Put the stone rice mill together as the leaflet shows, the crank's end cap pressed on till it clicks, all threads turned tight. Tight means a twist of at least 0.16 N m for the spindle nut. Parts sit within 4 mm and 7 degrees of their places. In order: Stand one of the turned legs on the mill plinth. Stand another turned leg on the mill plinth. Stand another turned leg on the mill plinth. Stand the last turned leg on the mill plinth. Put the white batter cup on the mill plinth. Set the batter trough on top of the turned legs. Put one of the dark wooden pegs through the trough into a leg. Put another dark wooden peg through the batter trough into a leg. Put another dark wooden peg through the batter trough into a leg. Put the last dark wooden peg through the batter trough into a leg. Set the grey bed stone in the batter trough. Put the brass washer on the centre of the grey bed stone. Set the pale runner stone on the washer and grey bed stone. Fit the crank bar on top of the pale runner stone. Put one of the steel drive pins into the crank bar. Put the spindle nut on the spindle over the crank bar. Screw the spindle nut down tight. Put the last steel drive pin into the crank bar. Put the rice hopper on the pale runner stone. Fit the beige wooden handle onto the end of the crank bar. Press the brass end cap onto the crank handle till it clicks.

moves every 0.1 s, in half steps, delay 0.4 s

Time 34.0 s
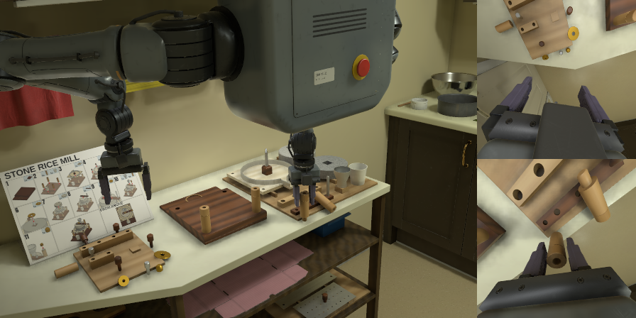C522 R548675587500600500599500511033e604556593 L425626514500600500599500512094e394524455

hold
R500482500
R500460500
R500444502
R500438500
R500446500
R500462500
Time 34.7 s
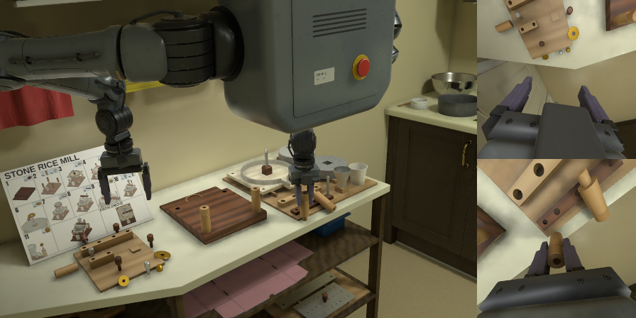C522 R548673587500600500599500511028e605555593 L425626514500600500599500512094e394524455

R500482498
R498494500
hold
hold
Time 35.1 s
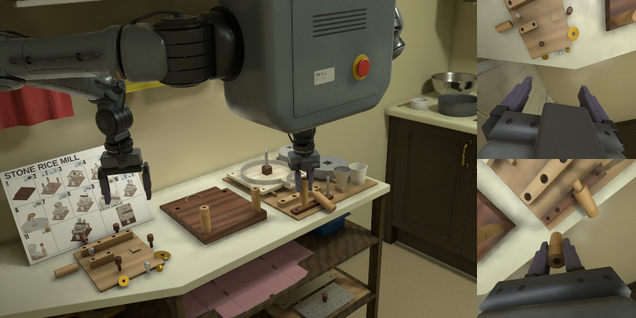C522 R548661587500600500599500511028e609549594 L425626514500600500599500512094e394524455

B501500500
B509503500
R500500500 B522508500
B536513500
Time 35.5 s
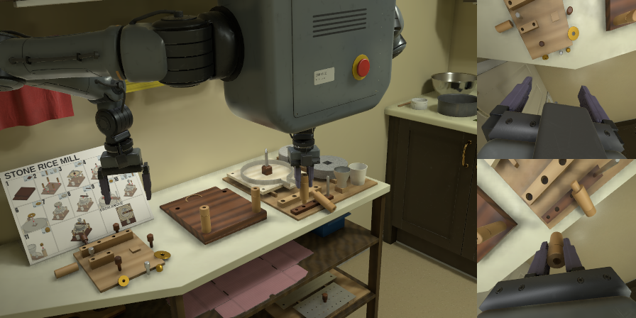C522 R548658587500600500599500511028e610548594 L425626514500600500599500512094e394524455

B544516501
B544517501
B537514500
B525509500
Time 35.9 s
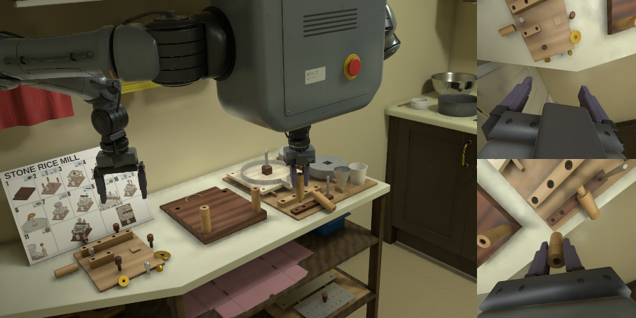C522 R542658590500600500599500511028e606548597 L419626517500600500599500512094e390524458

hold
hold
hold
hold
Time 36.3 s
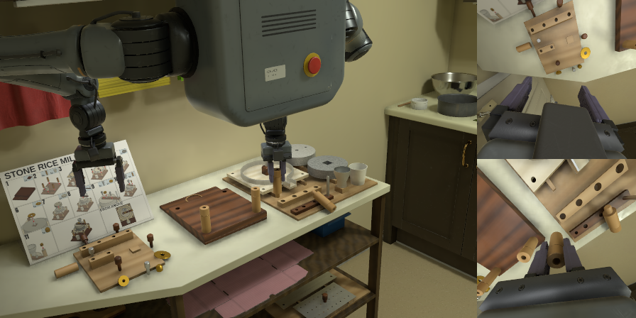C522 R525658601500600500599500511028e589548608 L403625528500600500599500512094e374524469

hold
hold
R484484512
R463470525500502500500
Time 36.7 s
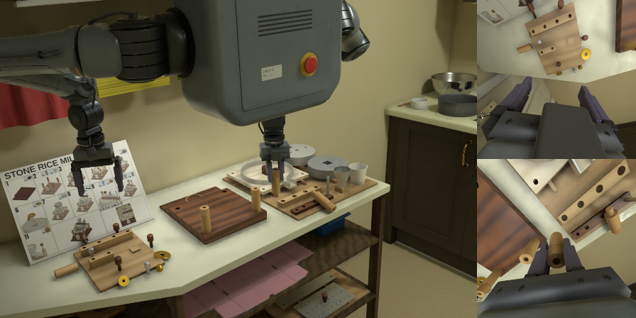C522 R525658602500600500599500511028e587548609 L402626528500600500599500512094e372524470

R438474543
R421486556500504500500
R412494562500506500500
R410502562
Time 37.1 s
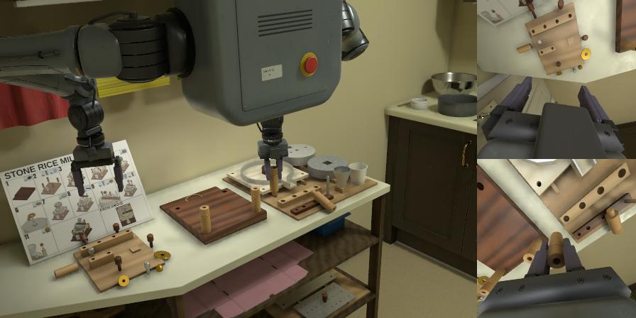C522 R523656604500600500599500511028e586548609 L402626528500600500599500512094e372524470

R410508562502504500500
R411512560502504500500e400508503
R413520560502504500500e398508495
R419526558502504501500
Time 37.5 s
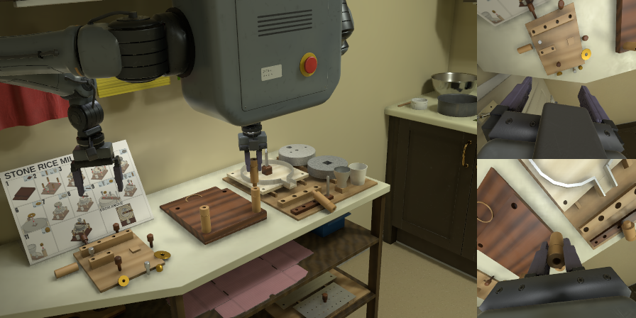C522 R505653616500600499600500508028e572549613 L402626528500600500599500512094e372524470

R442534541
R467534524
R486524511
hold
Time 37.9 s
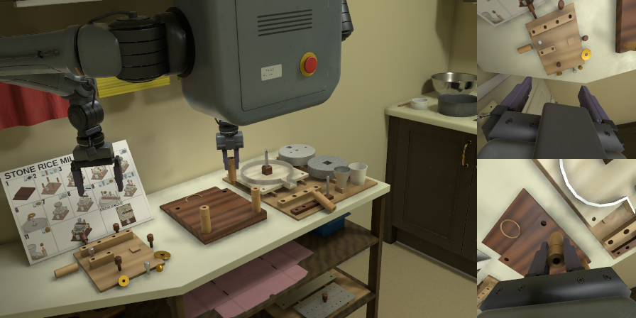C522 R485657629500600500600500505028e550551614 L402626529500600500599500512094e372524470

hold
hold
hold
hold
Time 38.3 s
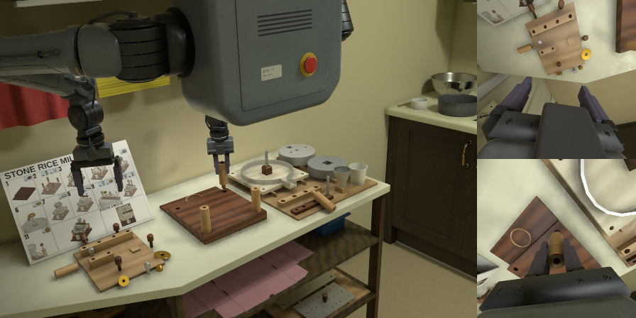C522 R478663634500600500600500504028e537555610 L402626528500600500599500512094e372524470

hold
R502510500500500498500
R501522498
R501528498
R502528500
R500526500
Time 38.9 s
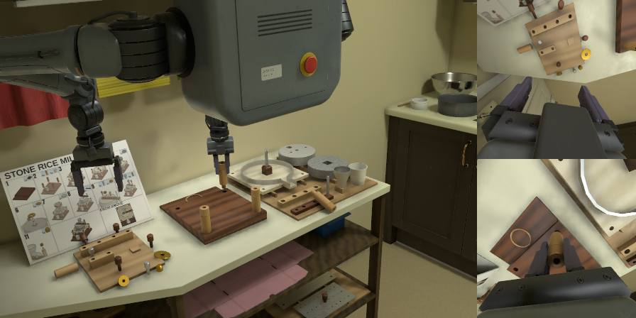C522 R478663634500600501600500504028e537555610 L402626528500600500599500512094e372524470

R500522500500500500500
R500512500
R500504500
hold
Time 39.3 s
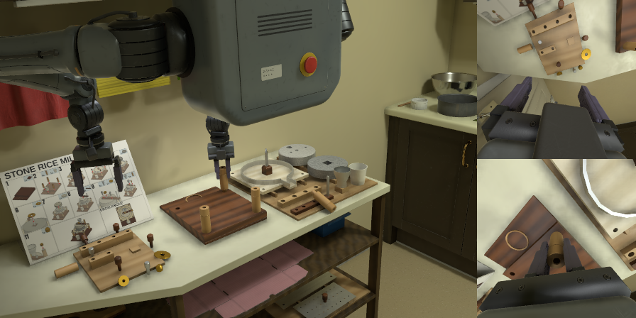C522 R479668634500600500600500504028e534558608 L402626528500600500599500512094e372524470

hold
R500502500500500500518
hold
hold
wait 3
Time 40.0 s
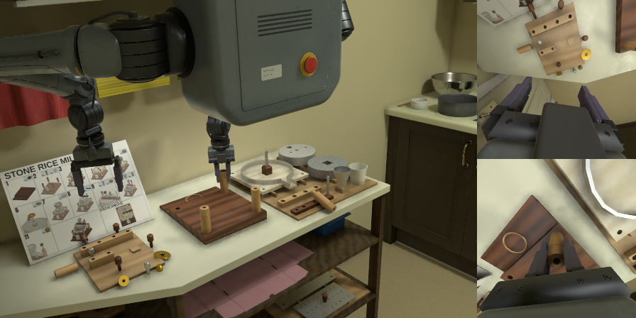C522 R479671634500600500600500504028e533560607 L402626528500600500599500512094e372524470

hold
hold
hold
hold
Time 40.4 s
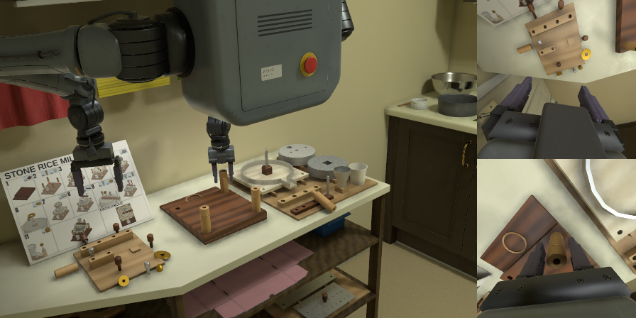C522 R479671634500600500600500504046e533560607 L402626528500600500599500512094e372524470

R500476500
R502450500500500500506
R508434500
R519432491500506500500
R545452481503526505500
R570478473509548512500
R582500466512560516500
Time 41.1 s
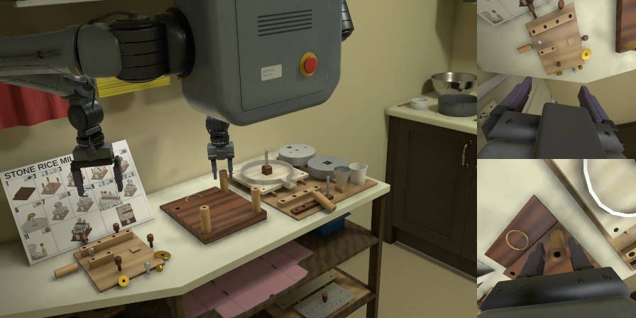C522 R479666634500600500600500504046e536557609 L402626528500600500599500512094e372524470

R582508466510564518500e627502488
R582512466507566521500
R584516466507566523500
R584518466506566525500
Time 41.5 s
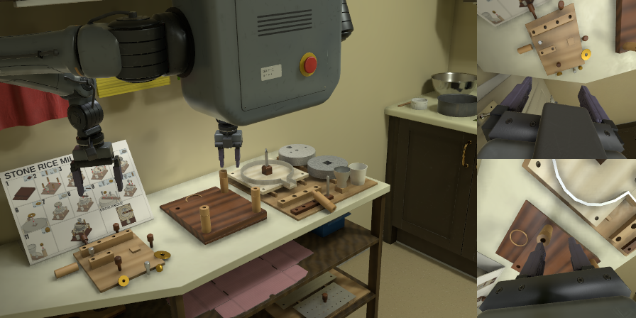C522 R488655630496600505599505485046e555552614 L402626529500600500599500512094e372524470

R582518466505564528500
R583516468503562530500
R582516466502562533500
R582516466500560533500
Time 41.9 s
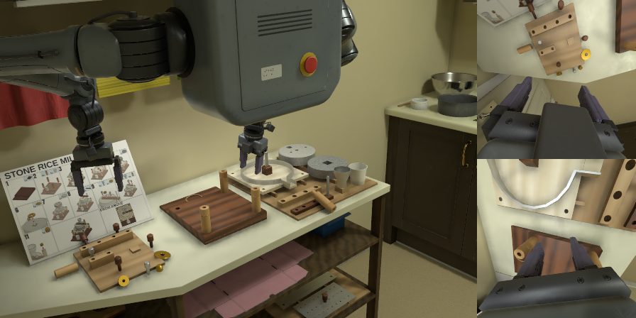C522 R507658623486598517577521440052e582553609 L402626529500600500599500512094e372524470

R582516466498560535500
R585516468497558538500
R585516468495556540500
R583514468494556543500
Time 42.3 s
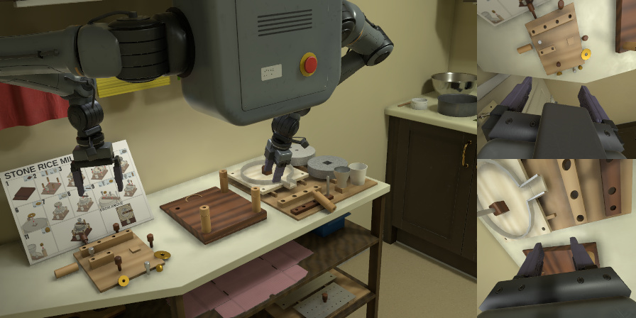C522 R525661615476593528533535412052e605550599 L402626528500600500599500512094e372524470

R582514466494554543500
R582516466492552543500
R581520468490550545500e502530483
R579526469491544541500
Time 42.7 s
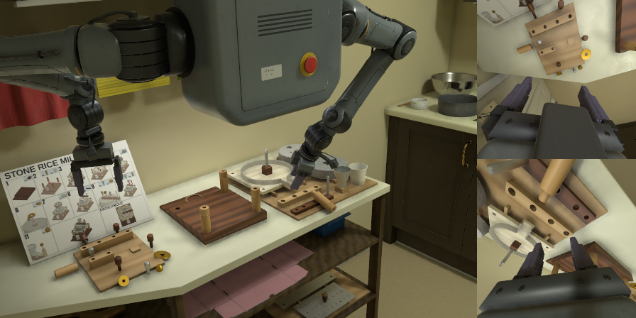C522 R544664608466586539480534408052e617545590 L402626528500600500599500512094e372524470

R573532470493534532500
R556538474496518519500
R534536486499506506500
R513522495
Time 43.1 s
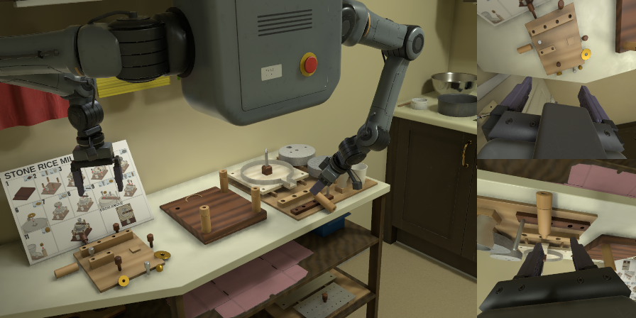C522 R563668600457576549436513424052e620548585 L402626528500600500599500512094e372524470

hold
R500500502
hold
hold
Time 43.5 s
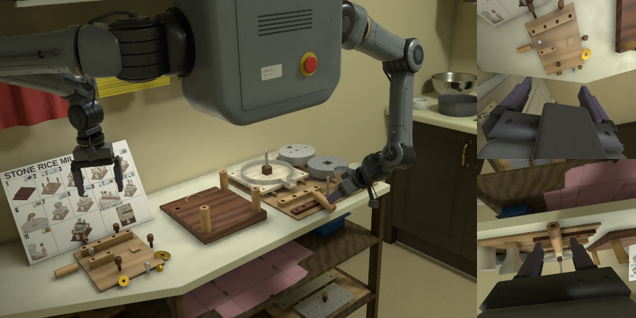C522 R575676595453570554424499435052e619557581 L402626528500600500599500512094e372524470

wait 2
R489514515
R478528528500500498500
R471538534
R474542531
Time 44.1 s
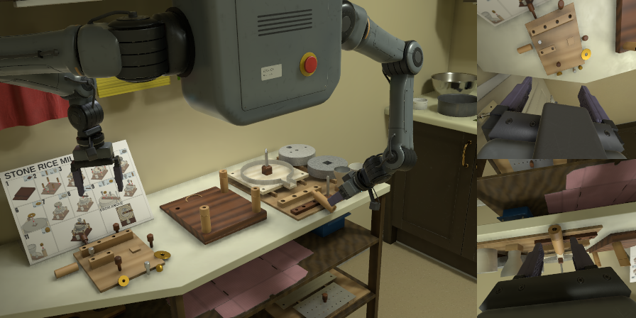C522 R576676595454571554424500435052e618558580 L402626528500600500599500512094e372524470

R479534524
R485520516
R494510510
hold
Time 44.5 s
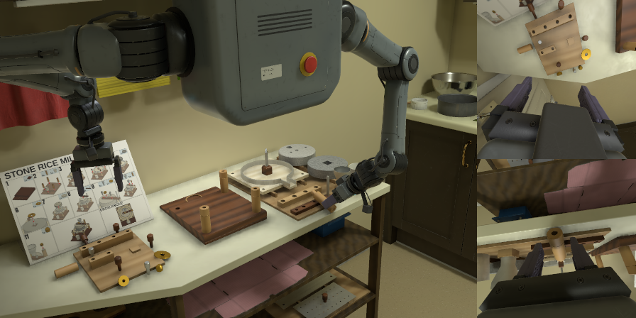C522 R571683601454571554424500435052e616562581 L402626528500600500599500512094e372524470

hold
R500500498498500500460
R500500498498500500460
R500500500500500500460
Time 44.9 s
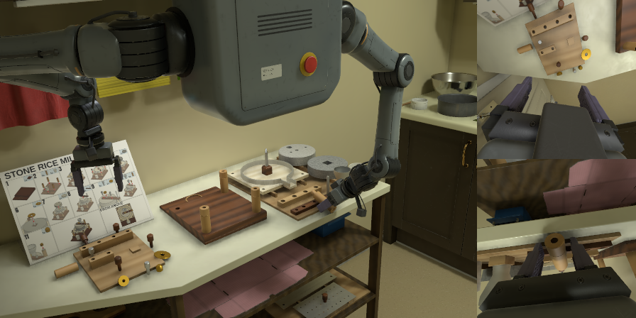C522 R568687604454571554424500435052e613566581 L402626529500600500599500512094e372524470

hold
R502500500500500500460
R502500500500500500469
R500500500
hold
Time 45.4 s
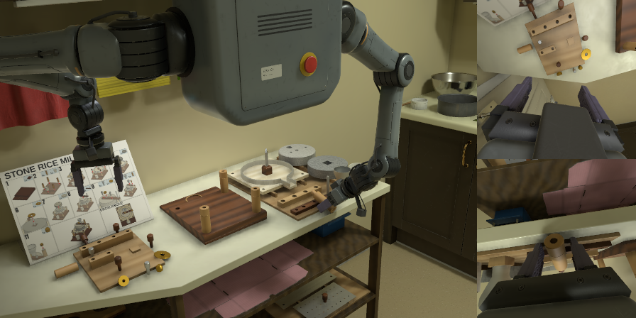C522 R568687604454571553424500435045e613566581 L402626528500600500599500512094e372524470

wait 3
R494476501
R485450506503498497500
R462438521515484486500e508458525
R434438532527470477500
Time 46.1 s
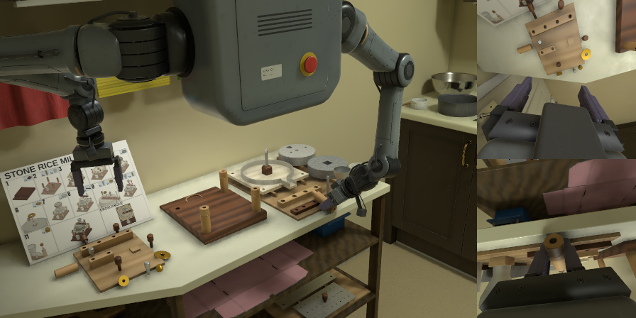C522 R568687604454571553424500435029e613566581 L402626528500600500599500512094e372524470

R416444536534464469500
R412454535537460465500
R407460534538460462500
R403464533540460460500
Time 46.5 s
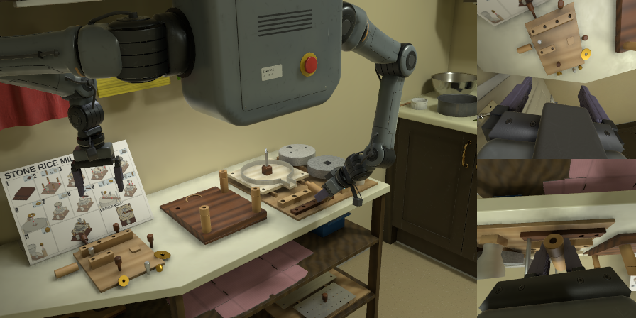C522 R562677607455570555430511429029e615559584 L402626528500600500599500512094e372524470

R402468527540462460500
R401470525538462460500e452530522
R400470522537464456500
R398470520539464456500
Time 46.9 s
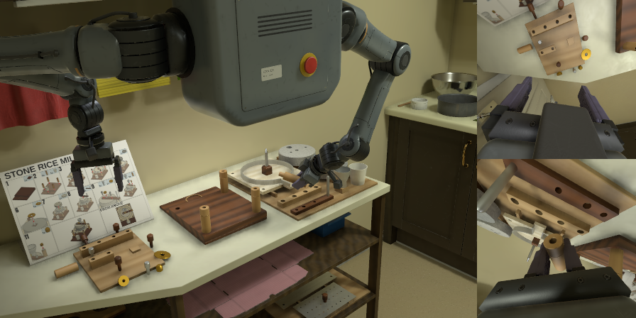C522 R542666615456566561462548421029e612558588 L402626529500600500599500512094e372524470

R398474512536464454500
R399474509536466454500
R399472506536468454500e414536520
R397474500536468452500e404532521
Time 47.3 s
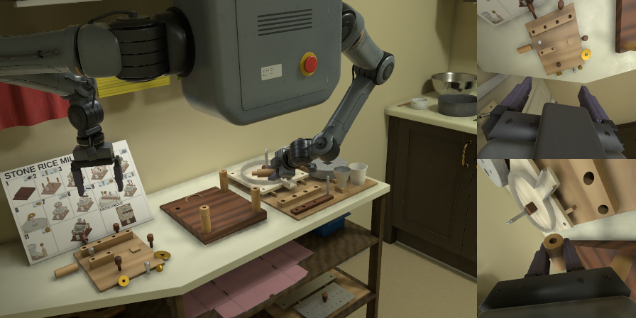C522 R519660620458561568504575435029e602564593 L402626529500600500599500512094e372524470

R395474498537468450500e396530514
R396478494536470450500e389524510
R396482488536472450500e383516507
R397484483535472449500
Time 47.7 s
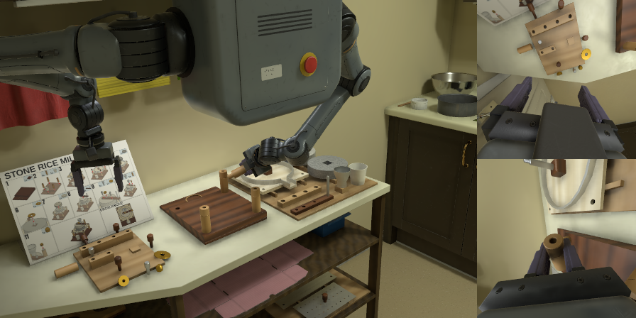C522 R497654622460555573546581464029e586572597 L402626528500600500599500512094e372524470

R398488479535472447500
R398492477533474447500
R399502475532476445500
R403512472531478447500
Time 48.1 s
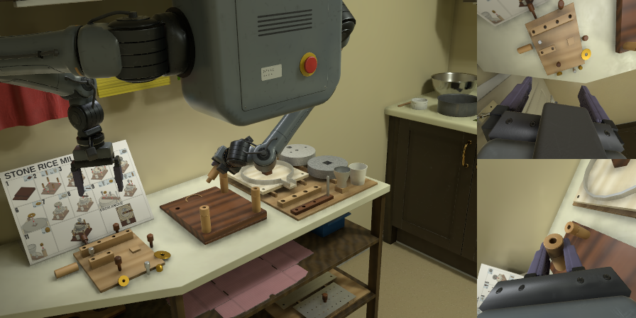C522 R473649620463549579579562499029e561578599 L402626529500600500599500512094e372524470

R413532469523482460500
R427550470514488472500
R456556478507494484500
R479548491
